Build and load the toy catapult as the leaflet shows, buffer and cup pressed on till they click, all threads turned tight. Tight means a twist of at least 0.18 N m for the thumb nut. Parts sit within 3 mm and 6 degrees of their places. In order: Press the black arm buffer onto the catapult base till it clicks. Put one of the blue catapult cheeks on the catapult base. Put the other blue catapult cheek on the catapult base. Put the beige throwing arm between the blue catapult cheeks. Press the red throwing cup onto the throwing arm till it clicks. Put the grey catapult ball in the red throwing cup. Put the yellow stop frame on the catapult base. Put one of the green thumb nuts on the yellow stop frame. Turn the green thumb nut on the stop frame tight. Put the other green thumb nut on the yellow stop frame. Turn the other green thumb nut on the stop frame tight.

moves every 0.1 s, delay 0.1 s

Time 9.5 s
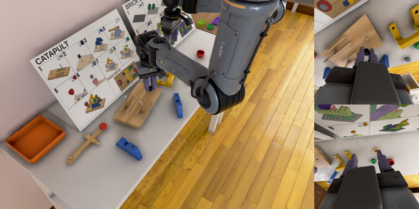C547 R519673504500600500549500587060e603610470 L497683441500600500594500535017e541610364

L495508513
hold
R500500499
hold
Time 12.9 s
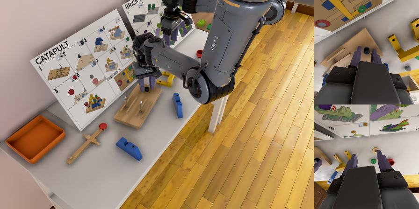C547 R519673504500600500549500587060e602610470 L493687448500600500594500535032e537610372

L494473462499492500500
L493478454499490500500
L492480452500489500500
L492484451500489500500
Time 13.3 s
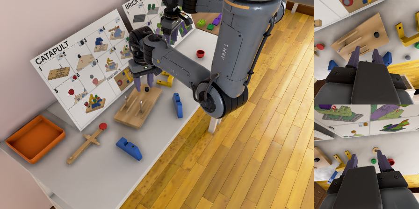C547 R519673504500600500549500587060e602610469 L491676436500600500590500543040e544610360

L492488450499488500500
L491494449499488500500
L491500449500489500500
L492507450500489500500
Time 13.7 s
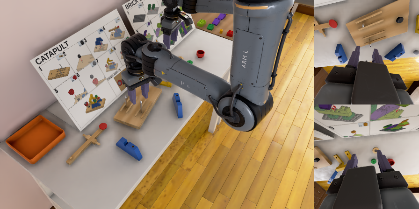C547 R519673504500600500549500587060e602610469 L487669411500600500580500561040e555608351

L492512450499489500500
L492516451499489501500
L492517454500489501500
L493515461500491500500
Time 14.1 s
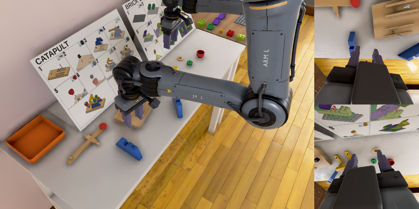C547 R519673504500600500549500587060e602610469 L484674389500600500568500573040e566606352

L495512470499493500500
L497507484
hold
L500500500
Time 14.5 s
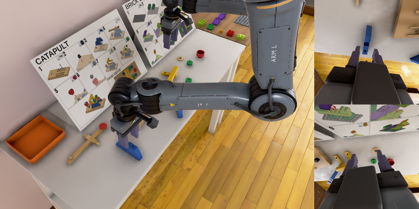C547 R519673504500600500549500587060e602610470 L482679375500600500560500580040e568606356

hold
L499501500
L499510500
L498519501
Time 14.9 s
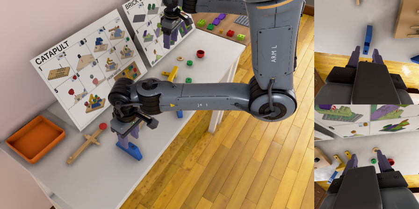C547 R519673504500600500549500587060e602610470 L482680375500600500560500580040e568606356

L499522501
L499520500500500500460
L500512500
hold
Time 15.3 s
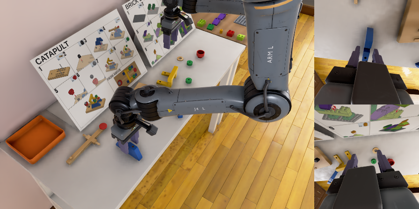C547 R519673504500600500549500587060e602610470 L481687375500600500560500580040e566607356

hold
hold
hold
hold
